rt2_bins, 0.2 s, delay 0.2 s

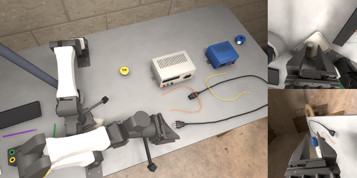R 396 -308 164, 93 -2 -38, -38 -4 -93, 30. L 85 -128 36, 5 6 -100, 31 -95 -4, 36. Camera 192 -452 915, 11 45 -88, 98 -19 2

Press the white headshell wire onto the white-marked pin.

0 128 128 128 128 128 128 154 155 149 158 124 127 132 134
